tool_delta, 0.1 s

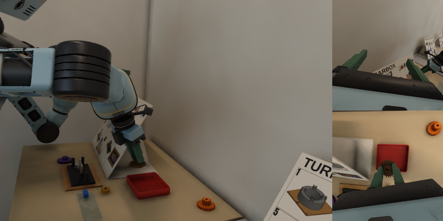R -72 316 829, 31 91 26, 64 0 -76, 26. L -184 81 1152, 96 6 -27, -28 18 -94, 110. Base. Camera 428, 1 19 98, 100 -7 0

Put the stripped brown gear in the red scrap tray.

R514517533497500507494 L501500500500500500500 B500500500
